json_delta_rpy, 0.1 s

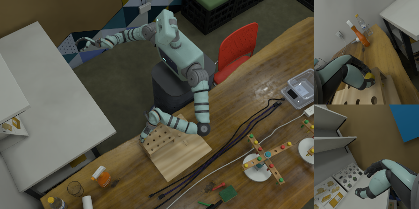R 525 -428 349, 97 -4 -23, 0 -99 15, 42, tips 13 12 104, 18 67 105, 3 67 105. L 511 256 98, 9 -9 -99, -93 -36 -5, 14, tips 13 -26 104, 17 -53 105, 3 -53 105. Base. Camera 849 931 1809, -28 -41 -87, -80 60 -3

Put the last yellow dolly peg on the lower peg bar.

{"right": {"grip": 0.53}, "left": {"position": {"x": 0.0, "y": 0.0, "z": 14.0}, "grip": 0.00}}
